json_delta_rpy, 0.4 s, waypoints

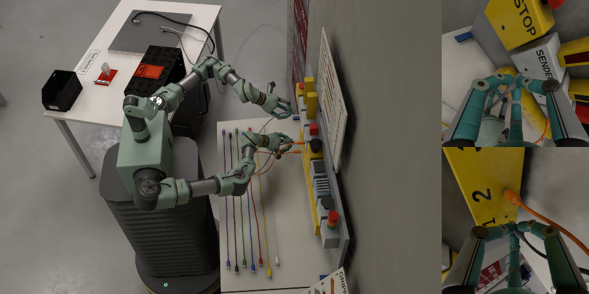R 631 220 873, 80 27 -54, -60 42 -68, 10, tips 0 -10 144, 12 6 144, -13 5 144. L 628 276 1038, 78 2 -63, 63 1 78, 9, tips 0 10 143, 12 -6 144, -13 -5 145. Base. Camera 447 -1101 2553, -7 62 -78, 99 -2 -11

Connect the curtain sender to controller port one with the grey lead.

{"right": {"position": {"x": 1.6, "y": -0.5, "z": -1.2}, "rotation": {"roll": 0.2, "pitch": -0.1, "yaw": 0.1}, "grip": 0.00, "thumb": {"thumb_x": 0.0, "thumb_y": 6.0, "thumb_z": -3.3}, "index": {"index_x": -14.0, "index_y": -7.0, "index_z": -7.0}, "middle": {"middle_x": 14.0, "middle_y": -5.9, "middle_z": -7.0}}, "left": {"position": {"x": 0.6, "y": -1.0, "z": -0.8}, "rotation": {"roll": 0.1, "pitch": -0.2, "yaw": -0.1}, "grip": 0.00, "thumb": {"thumb_x": 0.5, "thumb_y": -0.8, "thumb_z": -0.3}, "index": {"index_x": -17.0, "index_y": 4.0, "index_z": -9.7}, "middle": {"middle_x": 18.0, "middle_y": 1.0, "middle_z": -9.0}}, "base": {"forward": 0.2, "left": 0.0, "turn_left": 0.0}}
